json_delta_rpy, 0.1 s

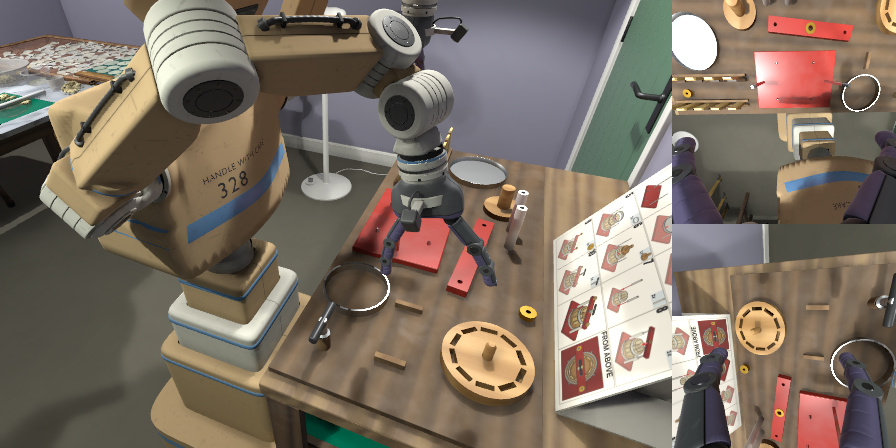R 498 -157 996, 25 -9 -96, -96 6 -26, 126, tips 0 -74 146, 0 74 147. L 371 175 1116, 0 0 -100, 0 -100 0, 126, tips 0 101 126, 0 -102 129. Base. Camera 516 -590 1394, -29 74 -61, 93 36 0

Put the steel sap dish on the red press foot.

{"right": {"position": {"x": 12.0, "y": -0.6, "z": -9.6}, "rotation": {"roll": -3.1, "pitch": -1.5, "yaw": 10.1}}}
